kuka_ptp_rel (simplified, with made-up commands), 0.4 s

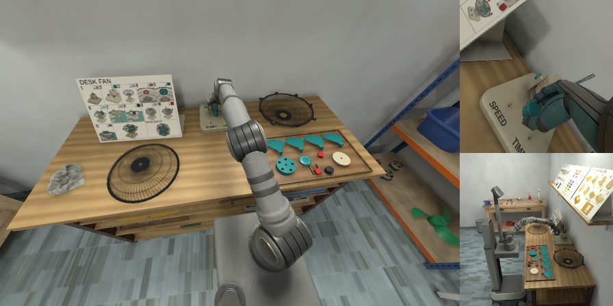R joints -24 45 -25 61 29 42 -18, 664 126 104, 0 -1 -100, 97 24 -1, 24, tips 14 20 104, 19 57 106, 4 57 105. Torso joints 493. Base. Head -9 53. Camera 14 148 607, 60 -9 -79, -15 -99 0

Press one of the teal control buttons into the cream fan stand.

PTP_REL {A1 -0.28, A2 4.56, A3 0.70, A4 -4.65, A5 -0.12, A6 -0.46, A7 1.90}
GRIP(8.8)
